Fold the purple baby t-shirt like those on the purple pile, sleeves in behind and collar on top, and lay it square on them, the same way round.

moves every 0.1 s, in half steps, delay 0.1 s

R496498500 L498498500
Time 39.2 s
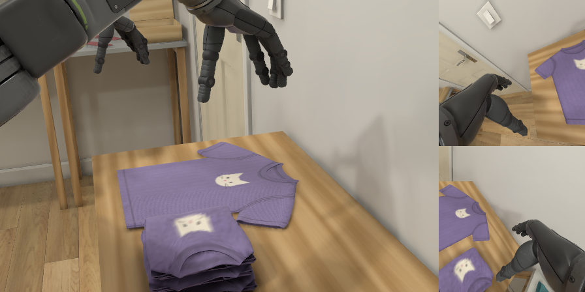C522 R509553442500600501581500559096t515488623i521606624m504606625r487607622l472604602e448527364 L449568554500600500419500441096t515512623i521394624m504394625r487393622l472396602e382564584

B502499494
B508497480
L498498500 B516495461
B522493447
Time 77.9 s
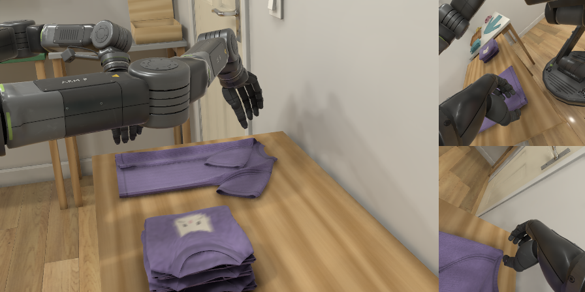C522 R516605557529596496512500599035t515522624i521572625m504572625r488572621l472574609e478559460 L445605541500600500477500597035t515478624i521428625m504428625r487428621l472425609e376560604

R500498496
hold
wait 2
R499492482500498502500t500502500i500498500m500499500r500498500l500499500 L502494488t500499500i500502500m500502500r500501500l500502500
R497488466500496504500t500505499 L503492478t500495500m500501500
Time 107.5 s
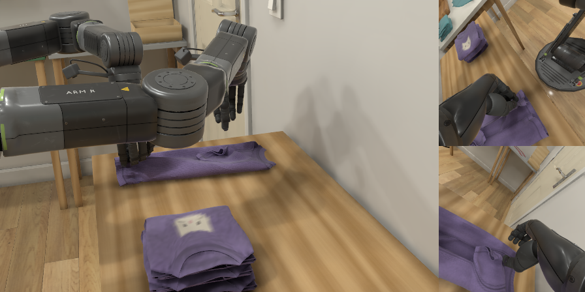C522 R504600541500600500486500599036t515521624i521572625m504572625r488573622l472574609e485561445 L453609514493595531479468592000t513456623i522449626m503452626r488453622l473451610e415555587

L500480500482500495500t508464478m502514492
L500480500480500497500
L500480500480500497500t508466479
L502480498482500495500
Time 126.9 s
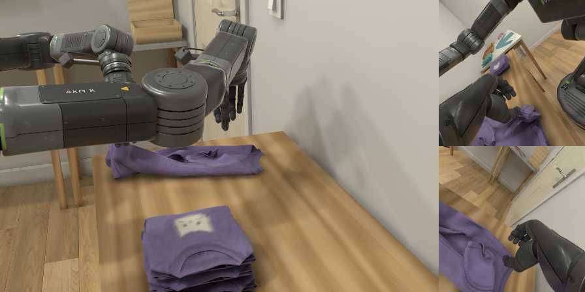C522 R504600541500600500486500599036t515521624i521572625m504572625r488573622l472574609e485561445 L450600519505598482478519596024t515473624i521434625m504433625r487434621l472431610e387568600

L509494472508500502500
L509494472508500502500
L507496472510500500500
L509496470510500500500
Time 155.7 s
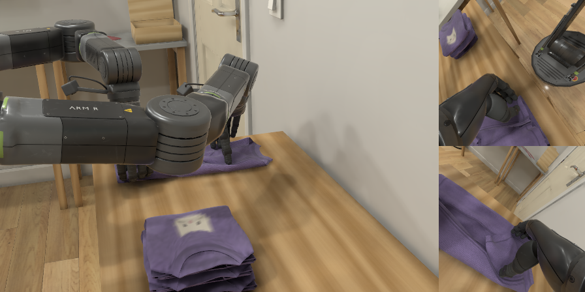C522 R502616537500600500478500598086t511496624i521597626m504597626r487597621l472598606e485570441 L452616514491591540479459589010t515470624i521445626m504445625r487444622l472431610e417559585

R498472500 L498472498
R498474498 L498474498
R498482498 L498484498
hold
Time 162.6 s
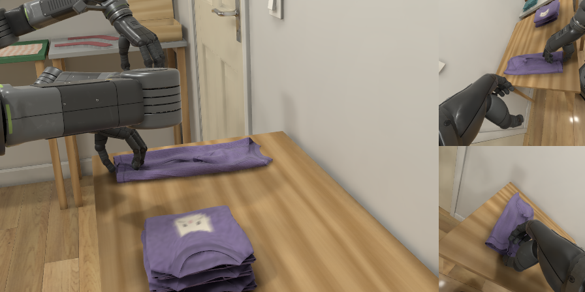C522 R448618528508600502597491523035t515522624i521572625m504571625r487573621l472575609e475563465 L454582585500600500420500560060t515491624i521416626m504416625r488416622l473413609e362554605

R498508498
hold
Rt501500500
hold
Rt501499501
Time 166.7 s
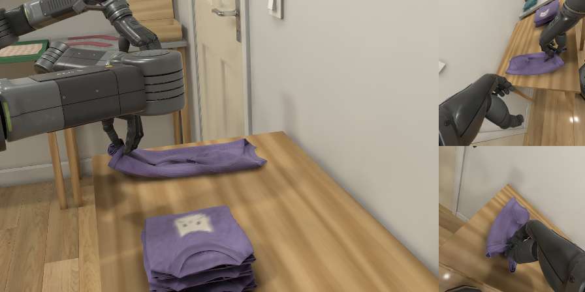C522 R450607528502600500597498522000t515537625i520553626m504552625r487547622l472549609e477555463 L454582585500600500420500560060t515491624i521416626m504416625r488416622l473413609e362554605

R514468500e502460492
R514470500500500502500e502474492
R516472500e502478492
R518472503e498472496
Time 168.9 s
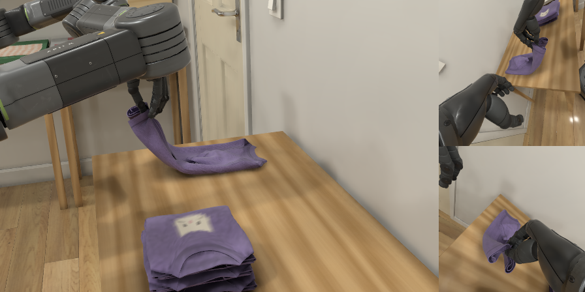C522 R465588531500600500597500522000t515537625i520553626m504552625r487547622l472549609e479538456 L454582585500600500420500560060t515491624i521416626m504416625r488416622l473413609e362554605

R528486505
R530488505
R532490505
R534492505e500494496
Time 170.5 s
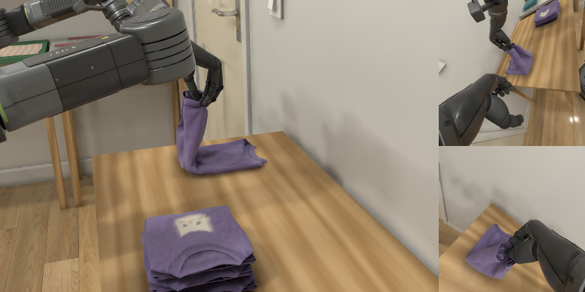C522 R494587538496600499597504523000t515537625i520553626m504552625r487547622l472549609e480540453 L454582585500600500420500560060t515491624i521416626m504416625r488416622l473413609e362554605

R530516503500500506500e498506510
R528516503498500506500
R524516503498500506500
R522520503500500506500
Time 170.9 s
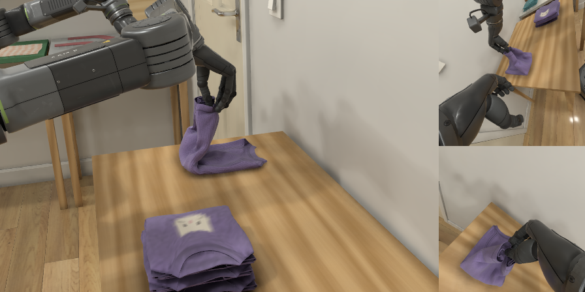C522 R501590539492600498597508522000t515537625i520553626m504552625r487547622l472549609e480542454 L454582585500600500420500560060t515491624i521416626m504416625r488416622l473413609e362554605

R522520503500500506500
R520518503500500506500
R518518501500500504500
R516520500500500504500
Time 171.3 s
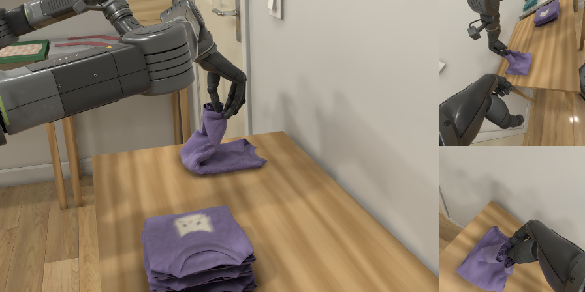C522 R505595540487599497597513522000t515537625i520553626m504552625r487547622l472549609e480545456 L454582585500600500420500560060t515491624i521416626m504416625r488416622l473413609e362554605

R514520500500500504500
R514518500500500504500
R510516500500500504500
R506508498
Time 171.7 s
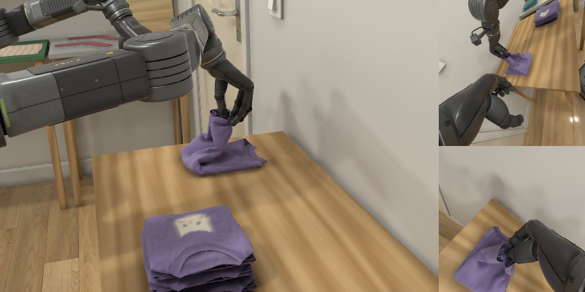C522 R508599541484599497596516522000t515537625i520553626m504552625r487547622l472549609e479548457 L454582585500600500420500560060t515491624i521416626m504416625r488416622l473413609e362554605

hold
hold
hold
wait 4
R502500496498500502500
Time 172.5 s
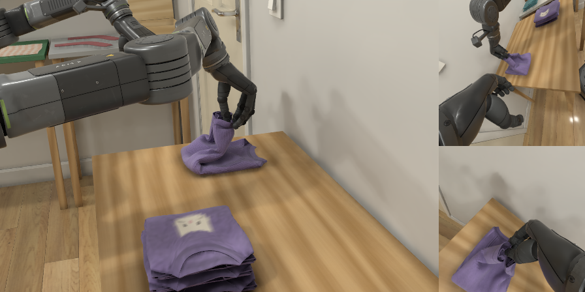C522 R509600541483599497596517522000t515537625i520553626m504552625r487547622l472549609e479549458 L454582585500600500420500560060t515491624i521416626m504416625r488416622l473413609e362554605

R506504498498500504500
R506508500500500506500
R506510500500500506500
R510512498498500506500
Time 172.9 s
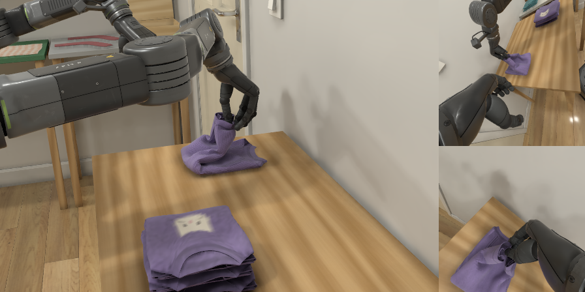C522 R510602541480598496595520522000t515537625i520553626m504552625r487547622l472549609e479550459 L454582585500600500420500560060t515491624i521416626m504416625r488416622l473413609e362554605

R510514498498500506500
R510514500500500506500
R508514500500500506500
R510514500500500506500
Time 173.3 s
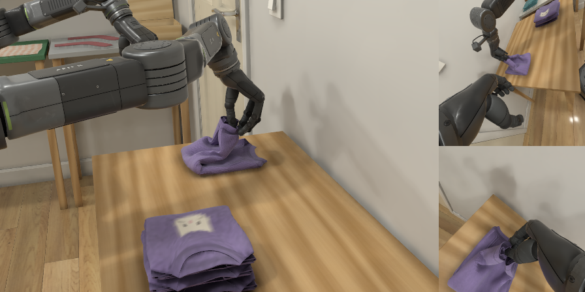C522 R512605541476597494594525522000t516537625i520553626m504552625r487547622l472549609e478552461 L454582585500600500420500560060t515491624i521416626m504416625r488416622l473413609e362554605

R510516500
R508514500500500504500
R508514498498500504500
R508512498
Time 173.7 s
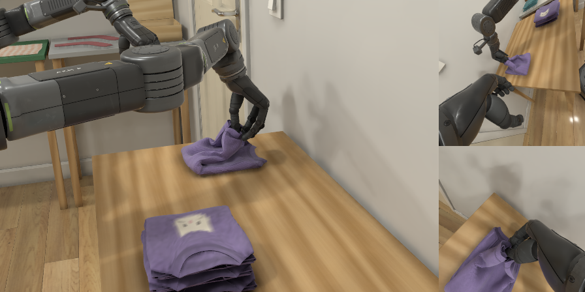C522 R514608542473596494593528522000t516537625i520553626m504552625r487547622l472549609e476554464 L454582585500600500420500560060t515491624i521416626m504416625r488416622l473413609e362554605

R506512498500500502500
R504510498500500504500
R504508498
hold
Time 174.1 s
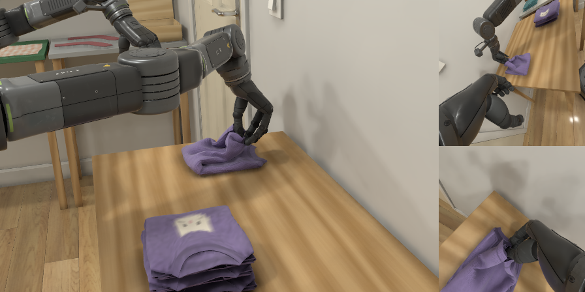C522 R516611542470595493593531522000t516537625i520553626m504552625r487547622l472549609e474556467 L454582585500600500420500560060t515491624i521416626m504416625r488416622l473413609e362554605

hold
R498498498
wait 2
R502498496500500498500t501518493i500491496m501496498r500502500l500502500
R506498498502500494500t500506497i501501499m500505500r500509501l499507501
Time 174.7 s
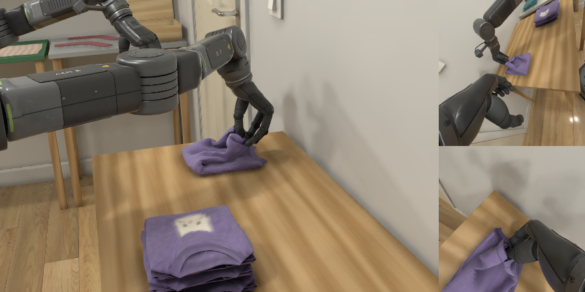C522 R516612542470595493593531522000t516537625i520553626m504552625r487547622l472549609e473557468 L454582585500600500420500560060t515491624i521416626m504416625r488416622l473413609e362554605

R508498498502500492500t500492499i501515501m500514500r499521502l499518501
R508498498502500492500t499487500i500517501m500516500r500516500l500517500
R508498500502500490500t499484500i499515499m500514500r501509499l500513499
R510496500504500488500t499491500i500506498m500506500r501506498l501507499
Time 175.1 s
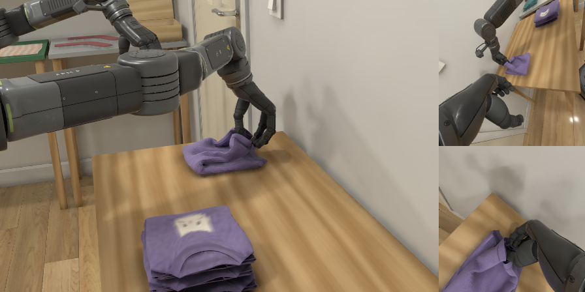C522 R518612543475597494594526522022t515529624i521567627m504566625r487565623l472566610e474557467 L454582585500600500420500560060t515491624i521416626m504416625r488416622l473413609e362554605

R512494500504500488500t500497500i500501499l501505499
R514492498502500488500r500504500l501503500
R512492500502500486500
R510492500504500486500
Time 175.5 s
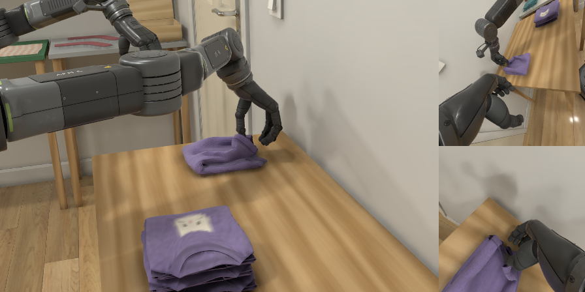C522 R521611543483599496596517523031t515524624i521570625m504570625r488570621l473572609e475557466 L454582585500600500420500560060t515491624i521416626m504416625r488416622l473413609e362554605

R506490498504498488500
R502488498502496490500e506488490
R500486496502496490500
R498486498502496492500
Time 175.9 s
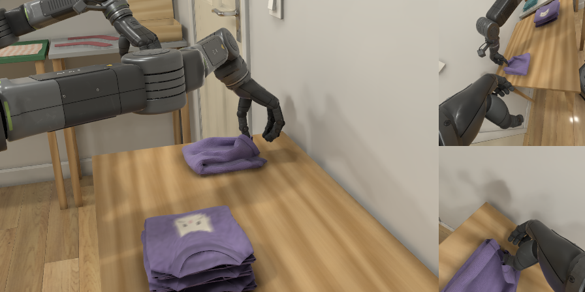C522 R523610544492600498597509524031t515524625i521570626m504570625r488570622l473572609e477555463 L454582585500600500420500560060t515491624i521416626m504416625r488416622l473413609e362554605

R498482498502494494500
R500482498502494494500
R500482496502494494500
R498484496502496494500
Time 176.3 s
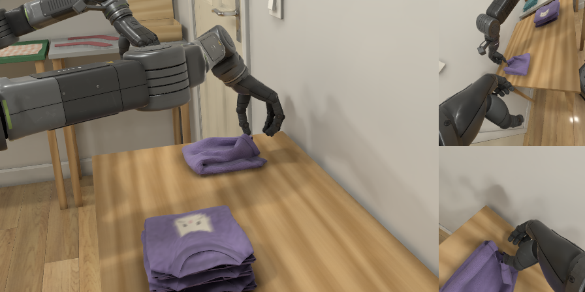C522 R523607544496600499596504528031t515524625i521570626m504570625r488570622l473572609e478553461 L454582585500600500420500560060t515491624i521416626m504416625r488416622l473413609e362554605

R498484496502496494500
R498484498
R498488498500498498500
hold
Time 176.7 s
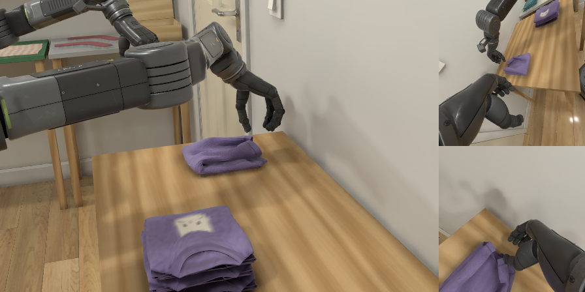C522 R523604544500600500595500530031t515524625i521570626m504570625r488570622l473572609e479552459 L454582585500600500420500560060t515491624i521416626m504416625r488416622l473413609e362554605

R498498498
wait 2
R494496498500492500500t500507500i500494500m500494500r500494500l500495500
R492494496500484500500t500511500i500489500m500489500r500489500l500489500
R490492496500480500500t500505499i500497499m500499499r500494500l500494500
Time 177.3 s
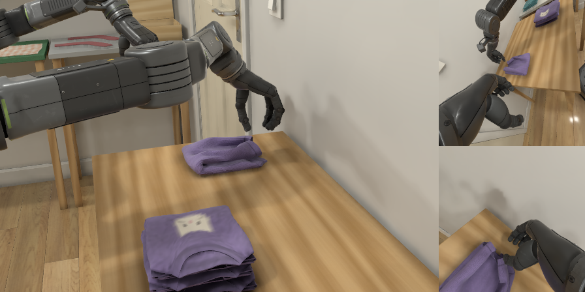C522 R523604544500600500595500532029t515525625i521569626m504569625r488569622l473571609e479552458 L454582585500600499420500560060t515491624i521416626m504416625r488416622l473413609e362554605

R490490494502478500500t500501500i500498500m500499500r500499500l500499500
R488490496502476500500t500503500i500497500m500496500r500497500l500497500
R488492496500474500500t501506499i500495500m500496500
R486494496500472500500t500501500i500498500m500499500r500498500l500497500
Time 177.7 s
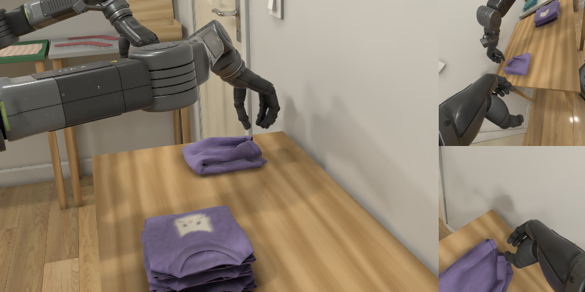C522 R521603544500600500589500546017t515531624i521563626m504563625r488563622l472565610e482552454 L454582585500600499420500560060t515491624i521416626m504416625r488416622l473413609e362554605

R486494496500470500500t500501500i500499500m500499500r500499500l500499500
R486494494500468500500t500506499i500496499m500498500e507498478
R484494494500468500500t500501500i500498500m500498500
R484494496502468500500t500503499i500497499
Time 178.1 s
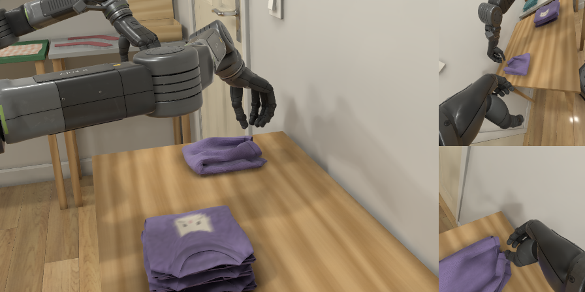C522 R518602543500600500577500564009t515535624i521559625m504560625r488559622l472561610e483552449 L454582585500600499420500560060t515491624i521416626m504416625r488416622l473413609e362554605

R484498496502466502500t500498501i500501500m500499500
R486498496500466502500i500501500
R486496496500464500500
R484498496500464500500t500499500
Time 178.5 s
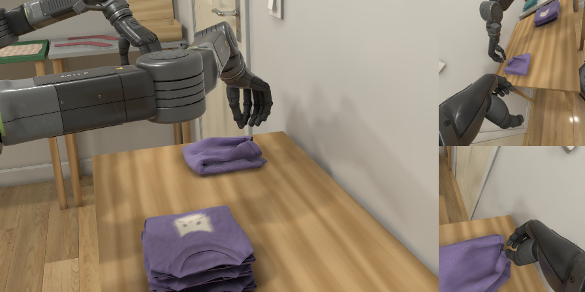C522 R515602543500600500560500580007t515536624i521557625m504559625r488559622l472561610e485553445 L454582585500600499420500560060t515491624i521416626m504416625r488416622l473413609e362554605

R482500493500464500500
R482502493500466500500
R482504493500466500500
R484506496500464500500
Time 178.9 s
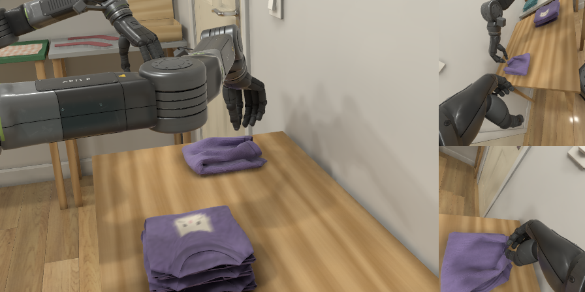C522 R512602542500600500539500592008t515535624i521558625m504558625r488559622l472561610e486556443 L454582585500600499420500560060t515491624i521416626m504416625r488416622l473413609e362554605

R484508496500466502500
R484510496500466502500e498514504
R486510496502468500500e500512508
R490510496502468500500
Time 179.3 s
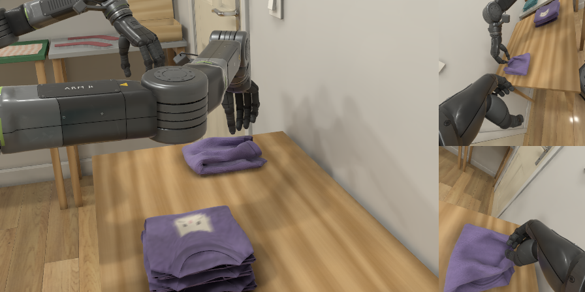C522 R509604542500600500515500599008t515535624i521558625m504558625r488559622l472561610e485559443 L454582585500600500420500560060t515491624i521416626m504416625r488416622l473413609e362554605

R490512498500470500500
R494514498500480500500
R494516498500488500500
R496520498500494500500
